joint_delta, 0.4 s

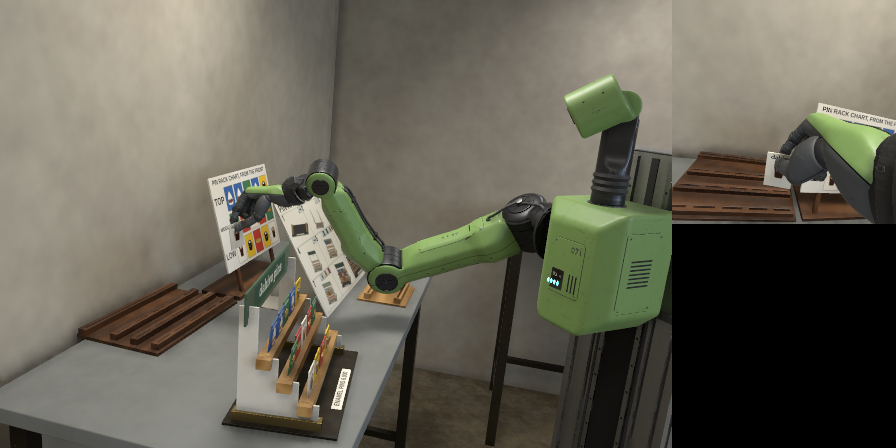R joints 51 35 96 -94 50, 635 -463 222, 48 -9 -87, 43 -84 33, 0, tips 21 49 120, 20 61 126, 5 35 76, -9 33 67. Torso joints 543. Base. Camera 983 780 552, -41 -88 -23, -91 41 7

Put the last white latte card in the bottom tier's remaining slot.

R519550593400494500t501506497i500494498m500499501r500499499 B500500500
